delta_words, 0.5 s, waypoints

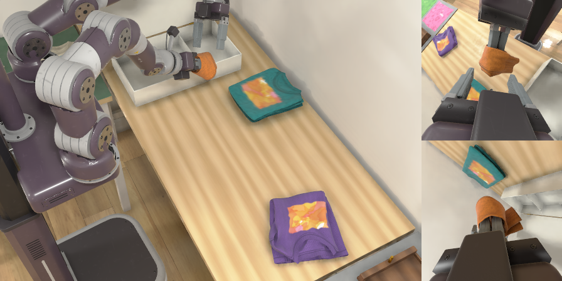R -32 1075 1161, 60 58 56, -79 52 30, 7. L -9 1044 1219, -11 74 -66, -80 33 50, 78. Base. Camera 1313, 0 78 63, 100 0 0

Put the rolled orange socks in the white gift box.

R down 1 close 7 L right 3 down 12 near 13 tipaway 0 B500500500
